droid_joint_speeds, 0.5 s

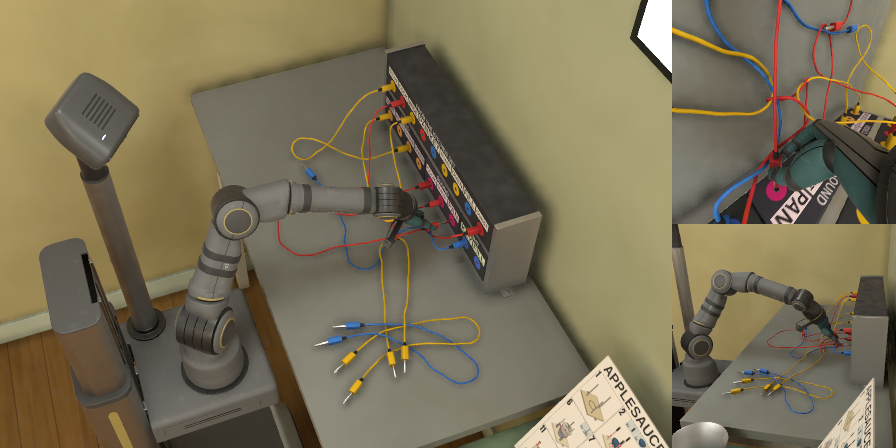R joints -48 28 -56 89 58 48 -144, 602 80 63, 72 -28 -64, -2 90 -43, 3, tips 13 29 104, 13 50 105, 6 38 53. Torso joints 390. Base. Camera 3 -1035 1580, 20 61 -77, 94 -34 -2

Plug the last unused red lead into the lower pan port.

[0.09, 0.09, 0.05, -0.12, 0.04, 0.05, 0.01, 1.00, 0.000, 0.000, 0.000, 0.000, 0.000, 0.000, 0.000, 0.000, 0.000, 0.000, 0.000, 0.000, 0.000]
